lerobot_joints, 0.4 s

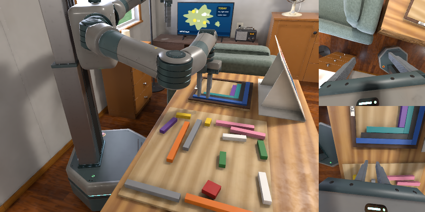R joints 81 52 -83 118 -96 92 8, 532 -268 87, 1 -1 -100, 84 -54 1, 30. L joints 107 68 -78 125 112 -108 62, 433 360 293, 0 0 -100, 0 -100 0, 128. Torso joints 580. Base. Camera 276 -1203 595, 5 86 -51, 100 -7 -3
{"right_j1.pos": 81.4, "right_j2.pos": 52.3, "right_j3.pos": -83.2, "right_j4.pos": 117.9, "right_j5.pos": -95.6, "right_j6.pos": 92.3, "right_j7.pos": 7.9, "right_grip.pos": 24, "left_j1.pos": 106.6, "left_j2.pos": 67.7, "left_j3.pos": -77.9, "left_j4.pos": 125.1, "left_j5.pos": 111.7, "left_j6.pos": -108.2, "left_j7.pos": 61.7, "left_grip.pos": 100, "t1.pos": 580.2, "forward.pos": 0.0, "left.pos": 0.0, "turn_left.pos": 0.0}

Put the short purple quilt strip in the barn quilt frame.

{"right_j1.pos": 78.8, "right_j2.pos": 67.6, "right_j3.pos": -82.1, "right_j4.pos": 132.1, "right_j5.pos": -94.9, "right_j6.pos": 91.2, "right_j7.pos": 9.8, "right_grip.pos": 24, "left_j1.pos": 106.6, "left_j2.pos": 67.6, "left_j3.pos": -77.9, "left_j4.pos": 125.1, "left_j5.pos": 111.7, "left_j6.pos": -108.2, "left_j7.pos": 61.7, "left_grip.pos": 100, "t1.pos": 580.3, "forward.pos": 0.1, "left.pos": 0.0, "turn_left.pos": 0.0}
